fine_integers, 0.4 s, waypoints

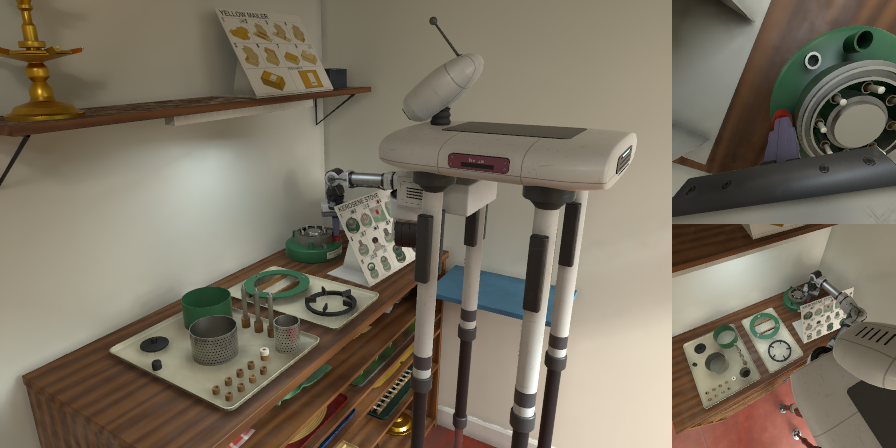R 737 -299 954, 0 0 -100, 76 65 0, 0. Base. Camera -401 1225 1613, 57 -76 -31, -80 -59 -2
73691,-29886,95351,-13050,-28562,-3,0,0,0,0

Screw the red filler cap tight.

73662,-29937,94573,-11681,-29144,-58,0,-15,12,-1
